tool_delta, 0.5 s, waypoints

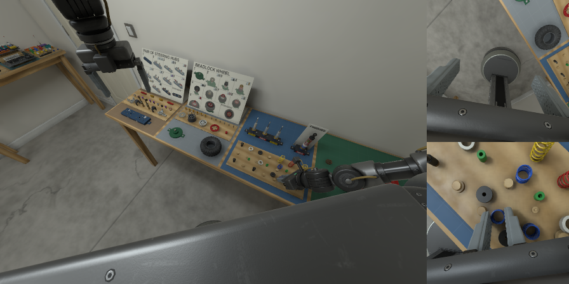R 347 697 268, -21 90 38, 87 0 49, 21. L -264 263 384, 0 100 0, 98 0 20, 110. Base. Camera 722, 0 82 58, 100 0 0

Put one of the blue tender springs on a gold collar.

R556517476494500513490 L500500500 B500500500
